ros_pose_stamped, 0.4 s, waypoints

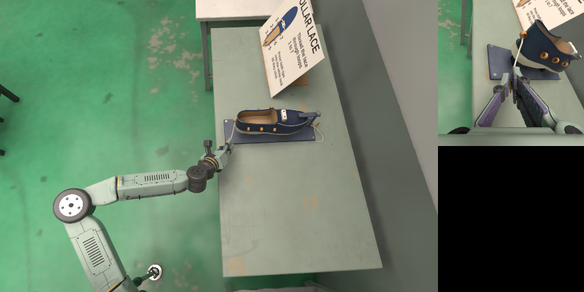R 832 184 82, 84 14 -53, 45 -72 53, 5. Base. Camera 532 -35 1024, 27 24 -93, 67 -74 0
pose: {position: {x: 0.8318, y: 0.1835, z: 0.0821}, orientation: {x: 0.800, y: 0.355, z: 0.469, w: 0.121}}
gripper: {position: 0.0046}
base: {forward: 0.0000, left: 0.0000, turn_left: 0.000}

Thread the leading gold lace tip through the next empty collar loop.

pose: {position: {x: 0.8399, y: 0.1779, z: 0.0961}, orientation: {x: 0.714, y: 0.475, z: 0.499, w: 0.125}}
gripper: {position: 0.0000}
base: {forward: -0.0001, left: 0.0002, turn_left: 0.000}
